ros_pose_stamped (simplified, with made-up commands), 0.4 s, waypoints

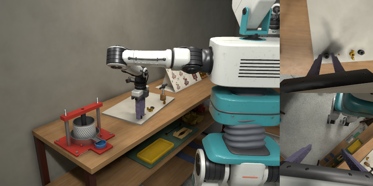R 350 -200 351, 0 0 -100, 0 100 0, 128. L 301 466 31, 0 0 -100, 91 -41 0, 40. Base. Camera -948 401 645, 93 5 -36, 6 -100 0
right_pose: {position: {x: 0.3502, y: -0.2000, z: 0.3509}, orientation: {x: 0.001, y: 1.000, z: 0.000, w: 0.000}}
right_gripper: {position: 0.1280}
left_pose: {position: {x: 0.3011, y: 0.4662, z: 0.0313}, orientation: {x: 0.838, y: 0.545, z: 0.000, w: 0.000}}
left_gripper: {position: 0.0398}
base: {forward: 0.0000, left: 0.0000, turn_left: 0.000}

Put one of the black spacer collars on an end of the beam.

left_pose: {position: {x: 0.3016, y: 0.4660, z: 0.0256}, orientation: {x: 0.839, y: 0.545, z: 0.001, w: 0.001}}
left_gripper: {position: 0.0000}
base: {forward: 0.0001, left: -0.0001, turn_left: 0.000}
